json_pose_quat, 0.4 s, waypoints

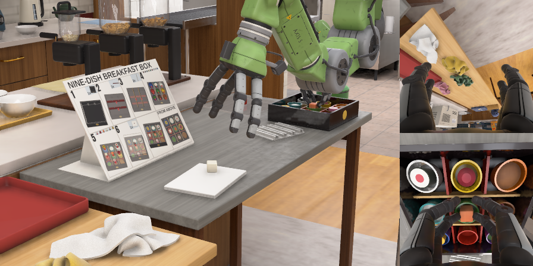R 270 -628 61, 0 0 -100, -95 30 0, 20, tips 18 -18 146, 18 18 147, -18 19 147, -18 -19 147. L 254 632 323, 27 26 -93, -69 72 0, 126, tips 18 74 147, 18 -74 147, -18 -74 147, -18 74 147. Base. Camera -78 1765 642, 30 -91 -28, -95 -32 0
{"right": {"position": [0.270, -0.628, 0.061], "rotation": [0.000, -0.591, 0.807, 0.001], "gripper": 0.020, "thumb": [0.018, -0.018, 0.146], "index": [0.018, 0.018, 0.147], "middle": [-0.018, 0.019, 0.147], "ring": [-0.018, -0.019, 0.147]}, "left": {"position": [0.254, 0.632, 0.323], "rotation": [0.178, -0.368, 0.910, 0.071], "gripper": 0.126, "thumb": [0.018, 0.074, 0.147], "index": [0.018, -0.074, 0.147], "middle": [-0.018, -0.074, 0.147], "ring": [-0.018, 0.074, 0.147]}, "base": [0.000, 0.000, 0.000]}

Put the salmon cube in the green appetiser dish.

{"right": {"rotation": [0.000, -0.591, 0.806, 0.000], "gripper": 0.038, "thumb": [0.018, -0.030, 0.146], "index": [0.018, 0.030, 0.147], "middle": [-0.018, 0.012, 0.142], "ring": [-0.018, -0.012, 0.142]}}
